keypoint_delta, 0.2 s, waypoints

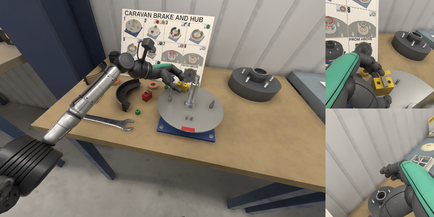R 316 -15 288, -17 50 85, 96 -13 26, 96, tips 15 -12 123, 21 106 124, 4 106 125, -13 107 122, -28 104 102. L 82 292 402, 76 58 -31, -39 3 -92, 40, tips 16 -19 124, 23 -74 125, 7 -74 125, -10 -41 66, -22 -40 59. Base. Head -8 32. Camera 380, 3 73 69, 100 -4 0

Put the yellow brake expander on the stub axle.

R500500500500500500500500500 L498500507496496494497499484t500501499i500501500m500500500r500500500l501501501
